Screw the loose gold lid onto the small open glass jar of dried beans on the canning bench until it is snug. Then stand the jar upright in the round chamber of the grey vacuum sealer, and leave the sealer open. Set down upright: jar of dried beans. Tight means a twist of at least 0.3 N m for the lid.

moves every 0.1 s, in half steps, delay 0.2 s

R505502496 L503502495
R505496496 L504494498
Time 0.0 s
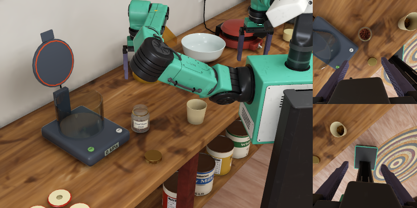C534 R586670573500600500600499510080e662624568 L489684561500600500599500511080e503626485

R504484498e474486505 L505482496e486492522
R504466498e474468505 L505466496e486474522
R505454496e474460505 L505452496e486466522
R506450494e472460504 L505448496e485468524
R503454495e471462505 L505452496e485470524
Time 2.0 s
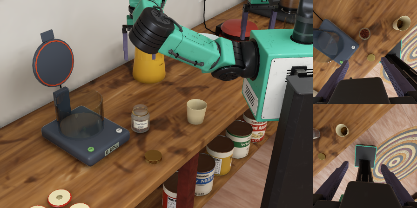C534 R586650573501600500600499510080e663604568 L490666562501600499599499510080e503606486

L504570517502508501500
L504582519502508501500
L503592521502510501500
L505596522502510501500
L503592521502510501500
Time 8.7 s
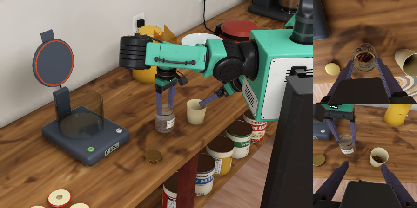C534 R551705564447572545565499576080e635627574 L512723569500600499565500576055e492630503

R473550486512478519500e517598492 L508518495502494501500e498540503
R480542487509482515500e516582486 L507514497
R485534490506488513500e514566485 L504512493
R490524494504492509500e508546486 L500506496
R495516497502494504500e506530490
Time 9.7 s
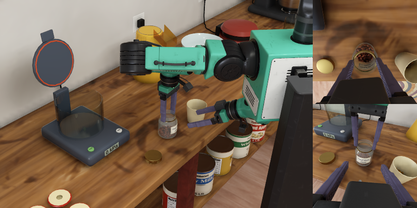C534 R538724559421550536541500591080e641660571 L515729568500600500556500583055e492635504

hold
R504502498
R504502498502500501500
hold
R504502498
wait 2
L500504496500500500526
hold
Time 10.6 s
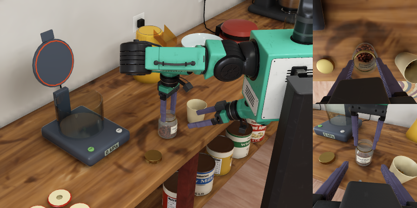C534 R538724558421550536541500591080e641661571 L515729568500600500556500583055e492635504

hold
hold
L504500498
hold
hold
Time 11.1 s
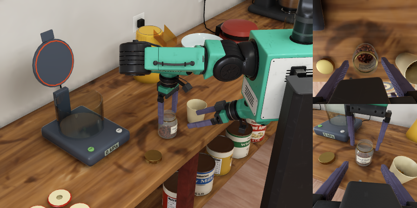C534 R538724559421550536541500591080e641661571 L515729568500600500556500583080e492635504

hold
hold
R501502498 L502494497
R501504498e496508495 L502488497
R498504499e498516492 L500478496
R496506500e496518491 L500470493502498501500
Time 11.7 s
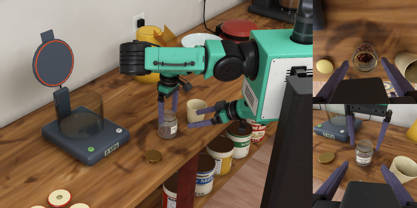C534 R538724559421550536541500591080e641661571 L515729568500600500556500583080e492635504

R496508500e492516490 L495466485500494500500
R494508501e492516490 L487466475499492502500
R492508502e490516489 L477470465500486500500
R492508502e490516489 L470478453500480500500
R491506499e489516488 L464494440500476500500
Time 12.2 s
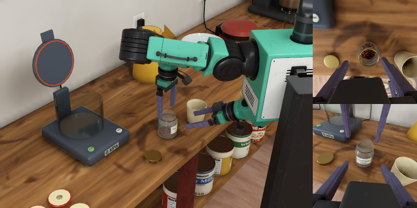C534 R535726560421550536541500591080e642665569 L513721565500600500552500586080e493625502

R493508500e489516488 L463512430500472500500
R492508502e487514487 L465528424499468502500
R492508502e487514487 L467540421499466502500
R492508502 L477546424499468502500
R492510502 L484546431499472502500
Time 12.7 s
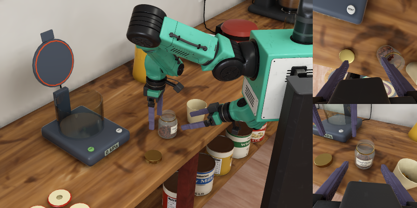C534 R532728561421550536541499591080e642670567 L503722548500600500527500596080e500607495

R493508500 L493542444499478502500
R496506500 L498536454500484500500
R498504499 L501526468500488500500
R500502500 L502516478499492502500
hold
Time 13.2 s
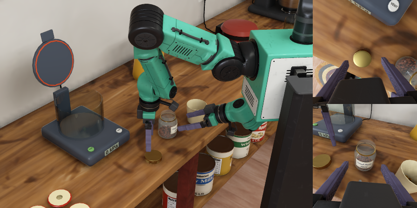C534 R529730562421550536541499591080e641672565 L499733533501600500506500600080e500607494

L504504493
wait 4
R505500496
hold
hold
hold
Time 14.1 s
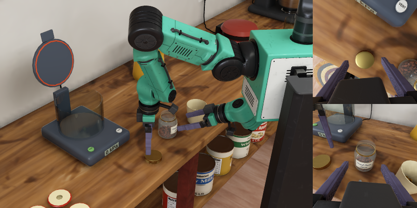C534 R529730562421550536541500591080e641672565 L498734532500600499503501600080e500608494

R496506500 L509508494
R486512503 L514516492
R472520511e469520474 L519528493
R460526515e466534460 L519536493
R458532519e460534451 L517542492
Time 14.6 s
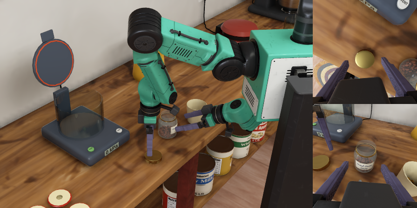C534 R527731562421550536541500591080e639672564 L499736532500600499503501600080e499610494

R459532517e452528449 L512542491
R465526514e453522450 L509536494
R476518509e457514459 L506528494
R488510504 L506518494
R497506501 L504510493
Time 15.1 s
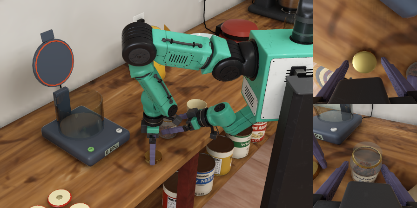C534 R515739568421550536541499591080e632681553 L502746532500600499503501600080e495620495

hold
hold
hold
R506498499500500500480 L506502494502500501469
hold
R505498496
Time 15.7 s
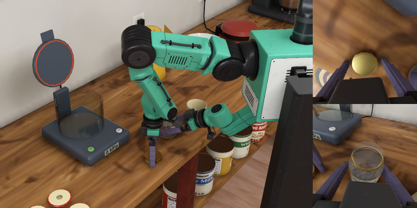C534 R513740569421550536541500591080e630682551 L502748532500600499503501600080e495622495

hold
hold
hold
hold
hold
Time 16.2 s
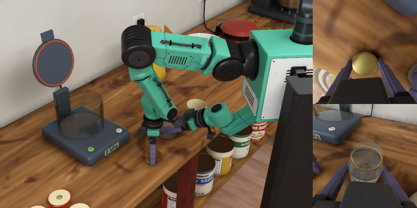C534 R513740569421550536541500591071e630682551 L502748532500600500503500600059e495622495

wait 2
L502494497500498500500
L498486499500494500500
R505498496 L496474502500490500500
L493462507499486502500
L490448513499482502500
L487436518499478502500
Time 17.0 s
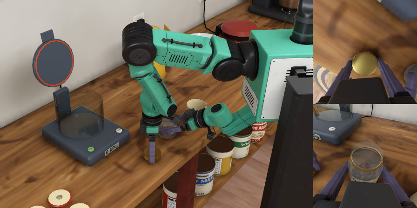C534 R513740569421550536541500591071e629682551 L501744533501600500499500600059e495619495

L490430527500474500500
L499432535500474500500
L513442543500476500500
L525454551499480502500
L538468559499484502500
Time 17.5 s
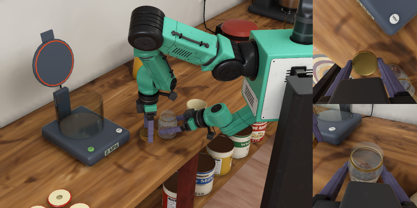C534 R513740569421550536541500591071e629682551 L498727540500600500478500597059e501607492

L549480566500486500500
L552490563502490501500
L551496558502494501500
L546498547503496499500
L537500535501496498500
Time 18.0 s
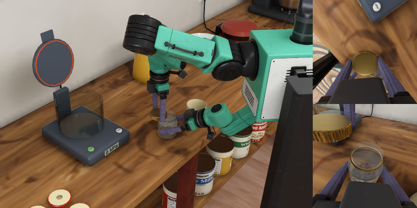C534 R513740569421550536541500591071e629682551 L508719557500600499464500593059e497615495

L526500523
L518500513502498501500
L508500505
L506500499
hold
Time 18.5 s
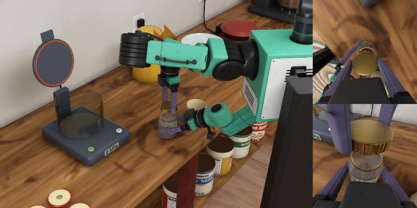C534 R513740569421550536541500591071e630682551 L516718567500600500461500592059e493627501

hold
L501508498
L498518499
L498526499
L498530499
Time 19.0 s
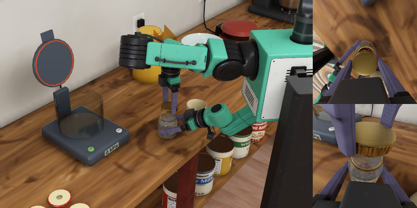C534 R513740569421550536541500591071e629682551 L516720567500600500461500592059e493628501

L499528497
L502522497
L503516495
L502512497500508500500
L504508498500544500500
